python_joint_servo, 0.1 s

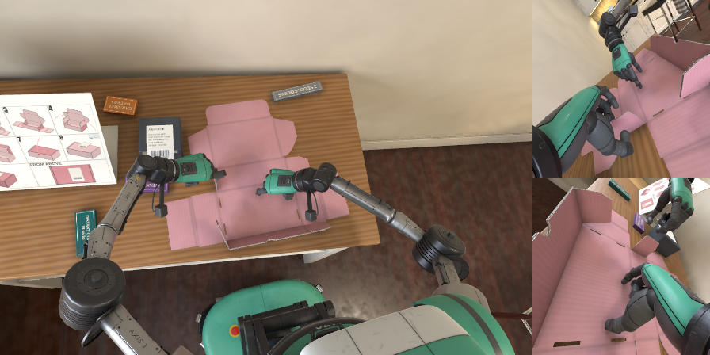R joints 42 32 -59 89 66 -53 -30, 472 -34 16, 2 1 -100, 35 94 1, 53, tips 15 -1 124, 15 89 125, 6 44 67, -10 41 60, -22 41 54. L joints 92 40 -123 67 -11 51 71, 534 153 84, 7 -27 -96, 0 96 -27, 29, tips 16 -17 107, 16 -77 107, 6 -44 74, -10 -40 66, -21 -39 60. Torso joints 297. Base. Camera 203 191 1105, 28 -19 -94, -23 -97 13
right.servo_j([0.737, 0.567, -1.021, 1.562, 1.144, -0.929, -0.531])
right.gripper.move(0.053)
right.move_thumb(0.015, -0.001, 0.124)
right.move_index(0.015, 0.089, 0.125)
right.move_middle(0.006, 0.044, 0.067)
right.move_ring(-0.010, 0.041, 0.060)
right.move_little(-0.022, 0.041, 0.054)
left.servo_j([1.602, 0.705, -2.146, 1.172, -0.195, 0.883, 1.239])
left.gripper.move(0.029)
left.move_thumb(0.016, -0.017, 0.107)
left.move_index(0.016, -0.077, 0.107)
left.move_middle(0.006, -0.044, 0.074)
left.move_ring(-0.010, -0.040, 0.066)
left.move_little(-0.021, -0.039, 0.060)
torso.move(0.297)
base.move(0.000, 0.000, 0.000)

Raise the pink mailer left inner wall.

right.servo_j([0.714, 0.560, -1.029, 1.517, 1.158, -0.898, -0.578])
right.gripper.move(0.038)
right.move_thumb(0.015, 0.006, 0.125)
right.move_index(0.015, 0.086, 0.125)
right.move_middle(0.006, 0.044, 0.069)
right.move_ring(-0.010, 0.041, 0.061)
right.move_little(-0.021, 0.040, 0.055)
left.servo_j([1.665, 0.858, -2.212, 1.349, -0.264, 0.824, 1.256])
left.move_ring(-0.010, -0.041, 0.066)
torso.move(0.296)
